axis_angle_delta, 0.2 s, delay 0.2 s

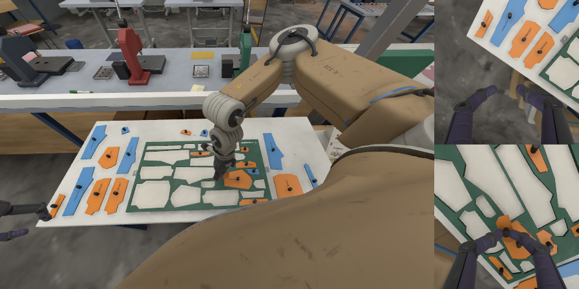R 267 -157 74, -2 1 -100, 47 -88 -2, 7, tips 0 -13 145, 0 11 146. L 330 364 184, 0 0 -100, 19 -98 0, 33, tips 0 25 146, 0 -25 147. Base. Head -28 56. Camera 81 -32 604, 49 -26 -83, -47 -88 0

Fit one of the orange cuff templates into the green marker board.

right position: 0.6 6.4 -2.3; rotation: 0.05 -0.02 1.00 13.6; gripper: 0.0; thumb: 0.0 1.0 -0.4; index: 0.0 -1.4 -0.7
left position: 0.0 0.1 0.0; rotation: -0.97 0.24 0.01 0.1; thumb: 0.0 0.0 0.0; index: 0.0 0.0 0.0
base: 0.0 0.0 0.0
